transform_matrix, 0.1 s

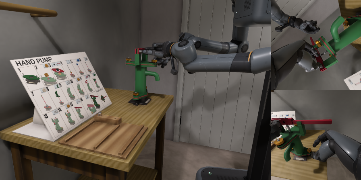R 488 -101 171, 24 59 -77, 93 -38 0, 10, tips 17 28 123, 25 65 125, 6 44 75, -13 40 67. L 550 46 255, 98 -22 0, 22 98 0, 22, tips 17 -27 124, 25 -66 124, 6 -66 124, -13 -41 66. Base. Camera 472 1016 326, 13 -96 -26, -99 -14 1
right matrix: 0.294 0.925 0.239 0.488 0.710 -0.379 0.593 -0.101 0.639 -0.005 -0.769 0.171; gripper: 0.010; thumb: 0.017 0.028 0.123; index: 0.025 0.065 0.125; middle: 0.006 0.044 0.075; ring: -0.013 0.040 0.067
left matrix: 0.002 0.216 0.976 0.550 0.000 0.976 -0.216 0.046 -1.000 0.000 0.002 0.255; gripper: 0.022; thumb: 0.017 -0.027 0.124; index: 0.025 -0.066 0.124; middle: 0.006 -0.066 0.124; ring: -0.013 -0.041 0.066
base: 0.000 0.000 0.000

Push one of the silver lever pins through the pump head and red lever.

right matrix: 0.295 0.925 0.239 0.488 0.710 -0.379 0.593 -0.100 0.639 -0.005 -0.769 0.171; thumb: 0.017 0.027 0.123; middle: 0.006 0.043 0.074
left matrix: 0.002 0.217 0.976 0.550 0.000 0.976 -0.217 0.046 -1.000 0.000 0.002 0.255; thumb: 0.017 -0.028 0.124; index: 0.026 -0.066 0.124; ring: -0.013 -0.041 0.067
